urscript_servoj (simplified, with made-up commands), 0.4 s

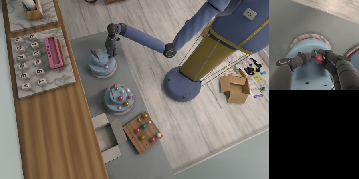R joints 32 8 69 88 -53 -107 -84, 646 -781 149, 25 -1 -97, 39 92 9, 21, tips 0 -23 176, 15 21 178, -15 21 178. Torso joints 935. Base. Camera 1157 -250 1262, -31 -13 -94, -57 82 7
servoj([0.5600, 0.1424, 1.2050, 1.5287, -0.9189, -1.8760, -1.4660])
rq_move(220)
set_thumb([0.000, -0.023, 0.176])
set_index([0.015, 0.021, 0.178])
set_middle([-0.015, 0.021, 0.178])
set_torso([0.935])
set_base([0.000, 0.000, 0.0000])

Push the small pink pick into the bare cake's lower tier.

servoj([0.5777, 0.1299, 1.2124, 1.5557, -0.9154, -1.9060, -1.4793])
rq_move(212)
set_thumb([0.000, -0.025, 0.176])
set_index([0.015, 0.023, 0.178])
set_middle([-0.015, 0.023, 0.178])
set_base([0.000, 0.000, -0.0003])
